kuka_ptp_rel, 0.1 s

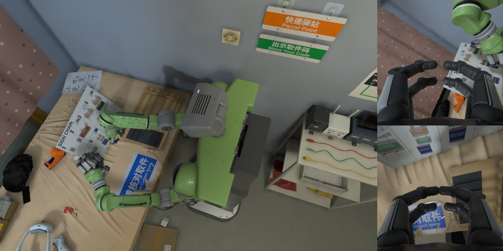R joints -22 33 52 27 131 131 -104, 634 23 146, 13 3 -99, -19 -98 -5, 0, tips 18 -8 130, 18 5 130, -18 15 131, -18 -15 131. L joints 28 -3 48 87 106 -85 8, 608 213 380, 74 -67 10, -27 -43 -86, 10, tips 18 13 130, 18 -13 130, -18 -13 130, -18 14 131. Torso joints 600. Base. Camera -41 355 1416, 20 -38 -90, -94 -33 -7

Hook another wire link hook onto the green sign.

R: PTP_REL {A1 -0.04, A2 -0.29, A3 0.78, A4 0.25, A5 -0.95, A6 1.17, A7 1.76}
